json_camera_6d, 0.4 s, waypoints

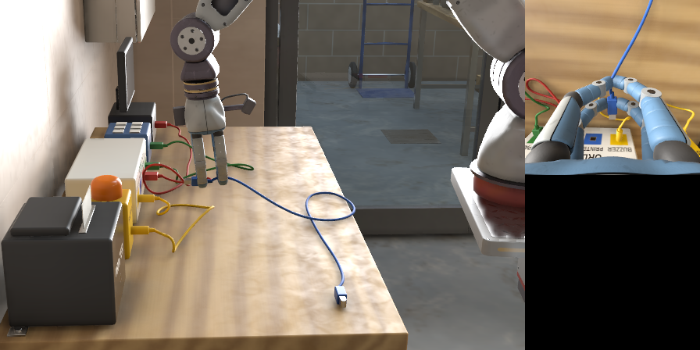R -90 4 1429, 9 94 33, 13 31 -94, 0, tips 18 -4 146, 18 6 147, -18 12 145, -18 -13 145. Base. Camera 536, 1 -95 -32
{"arm": {"position": [-0.090, 0.004, 1.429], "rotation": [0.987, -0.129, 0.098, 0.134, 0.313, -0.940], "gripper": 0.000, "thumb": [0.018, -0.004, 0.146], "index": [0.018, 0.006, 0.147], "middle": [-0.018, 0.012, 0.145], "ring": [-0.018, -0.013, 0.145]}, "base": [0.000, 0.000, 0.000]}

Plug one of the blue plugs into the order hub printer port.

{"arm": {"position": [-0.145, 0.012, 1.467], "rotation": [0.992, -0.115, 0.054, 0.089, 0.322, -0.942], "gripper": 0.000, "thumb": [0.018, 0.033, 0.117], "index": [0.018, -0.044, 0.100], "middle": [-0.018, -0.035, 0.108], "ring": [-0.018, 0.034, 0.109]}, "base": [0.000, 0.000, 0.000]}
